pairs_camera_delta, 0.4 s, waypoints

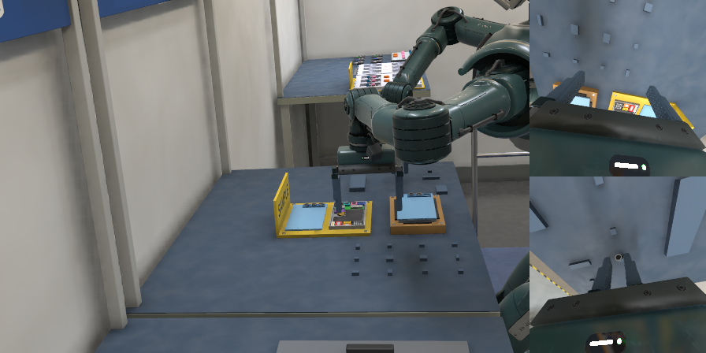R 354 -21 1916, 12 87 47, -98 3 19, 22. L 211 58 1479, 9 95 29, -98 4 17, 110. Base. Camera 592, -9 -95 -29

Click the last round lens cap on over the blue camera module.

R: position x=+1 y=+18 z=+6 rotation rx=-1.6 ry=-1.4 rz=-0.2 | L: position x=+0 y=+0 z=+0 | base forward=+0 left=+0 turn_left=+0.0
